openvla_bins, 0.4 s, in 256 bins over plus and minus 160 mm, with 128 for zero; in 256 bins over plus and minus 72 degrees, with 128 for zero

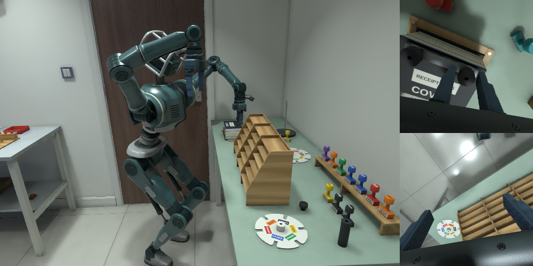R -14 -166 1007, 4 94 33, 35 -33 88, 110. L 251 -75 1622, 5 94 33, 18 32 -93, 33. Base. Camera 594, -4 -94 -33

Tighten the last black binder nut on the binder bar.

128 128 128 128 128 128 255 128 128 128 128 128 128 47 128 128 128
